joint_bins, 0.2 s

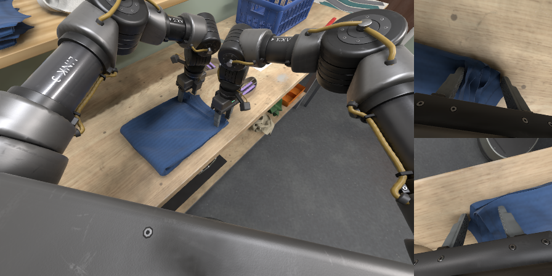R joints 97 -8 -113 66 -67 23 111, 537 38 170, -12 8 -99, -82 55 14, 56. L joints 100 4 -129 63 -73 15 24, 638 206 172, 5 28 -96, 83 -55 -11, 69. Torso joints 748. Base. Head 12 57. Camera 118 13 683, 53 11 -84, 20 -98 0

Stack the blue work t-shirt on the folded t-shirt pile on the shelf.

128 128 130 132 128 125 131 124 129 130 129 135 127 124 132 144 128 128 128 128 128 128
